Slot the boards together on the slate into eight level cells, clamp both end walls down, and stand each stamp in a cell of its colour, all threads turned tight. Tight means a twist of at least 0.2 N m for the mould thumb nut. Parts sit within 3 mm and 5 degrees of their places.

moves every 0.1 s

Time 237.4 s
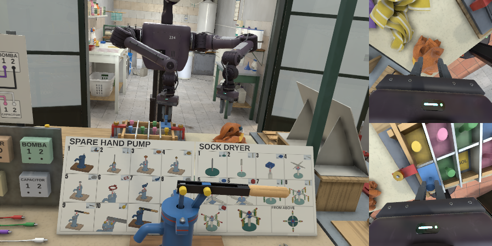C520 R487638635499600499401499517021e421536644 L564623629500600500429500571038e595533693

R499507501
R498514501
R498516501500500499500
R499514501
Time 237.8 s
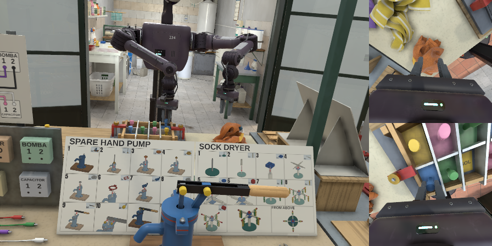C520 R486644635500600500401500517021e421540644 L564623629500600500429500571038e595533693

R499510501
R499507501
R499504500
R499503501500500500516
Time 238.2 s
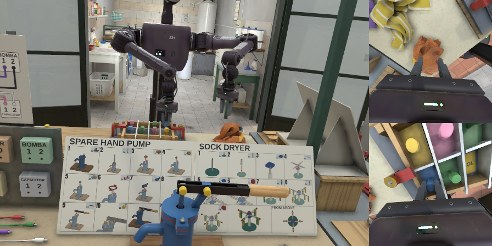C520 R486648635500600500401500517021e422542644 L564623629500600500429500571038e595533693

hold
hold
hold
hold
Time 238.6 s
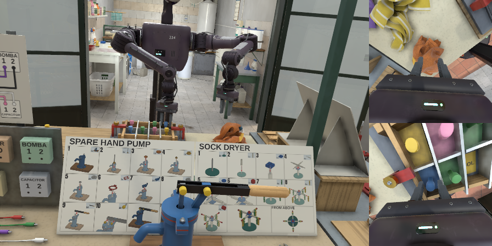C520 R486648635500600500401500517037e422542644 L564623629500600500429500571038e595533693

hold
R499497501
R499485501
R497471501
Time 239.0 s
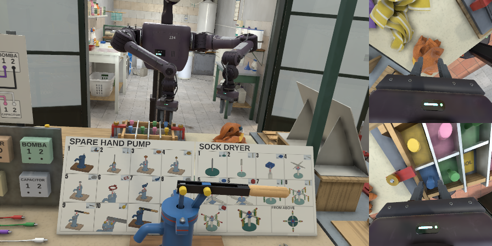C520 R487644635500600499401500517037e422541644 L564623629500600500429500571038e595533693

R490460499500501500500e487474500
R479457496500502500500
R462472492500503500500
R447492488500505500500
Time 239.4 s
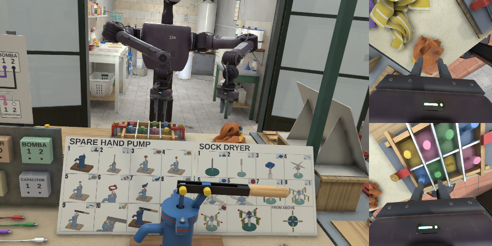C520 R478630634500600499402500520037e410531645 L564623629500600500429500571038e595533693

R440502486501506500500
R441503487501506500500
R442503487500506500500e455496514
R443503487500506500500
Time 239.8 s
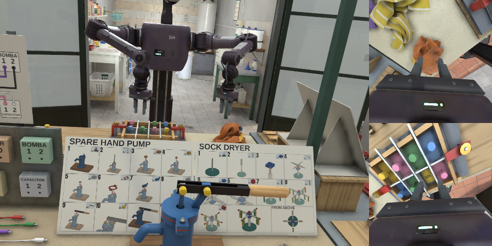C520 R448631627500600500405500530037e388530651 L564623629500600500429500571038e595533693

R442503488500506501500
R442503488500506500500
R441503487500506500500
R441503486500506500500e470501522
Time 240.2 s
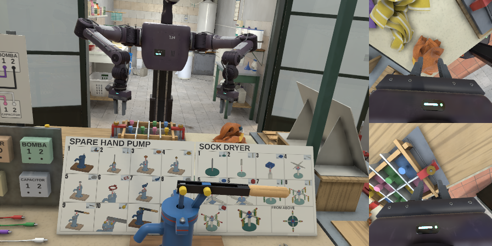C520 R422633623500600500408500538037e370531661 L564623629500600500429500571038e595533693

R442503487500505500500e475500521
R442503487500505501500
R442503487500506501500
R442502487499506500500e482511518
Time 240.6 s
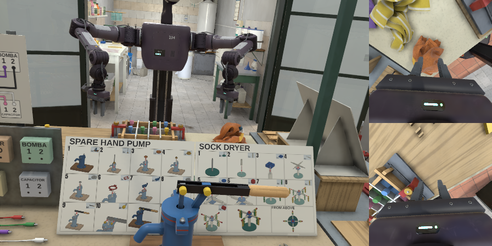C520 R396634617500600500411500546037e360532672 L564623629500600500429500571038e595533693

R442503487499506500500
R442503487500506501500
R443503487500506501500
R443502487500506500500
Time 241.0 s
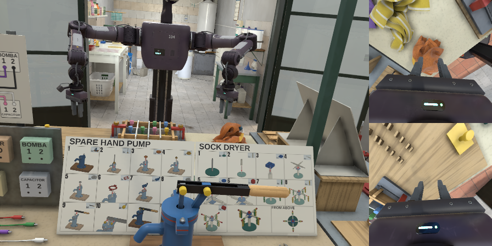C520 R370636612500600500416500554037e355535678 L564623629500600500429500571038e595532693

R443502487500506500500
R443503487499506500500
R444504488499506501500
R449505488500505501500
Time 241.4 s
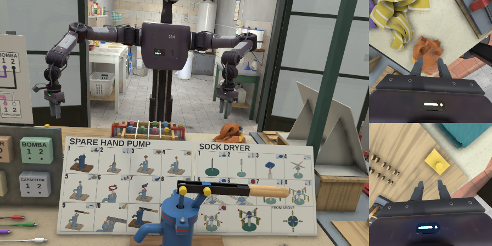C520 R345638607500600500421500561037e356538676 L564623629500600500429500571038e595532693

R464510491500504501500e516518481
R481515496
R493511500
R500501501499500500500
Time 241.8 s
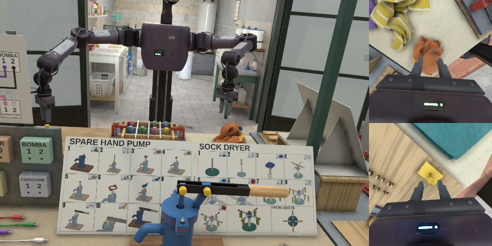C520 R337643605500600500423500563037e360543671 L564623629500600500429500571038e595533693

R501498502
hold
R501501501
R501511502
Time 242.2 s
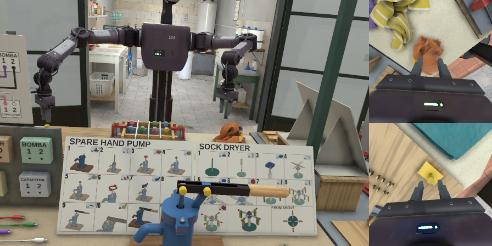C520 R337644605500600500423500563037e360544671 L564623629500600500429500571038e595533693

R501520502
R501522502
R501520503500500500464
R501511503
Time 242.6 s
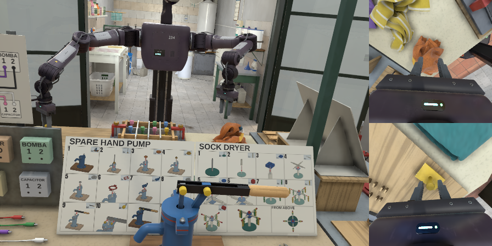C520 R337654606500600500423500563037e363549668 L564623629500600500429500571038e595533693

hold
hold
hold
hold
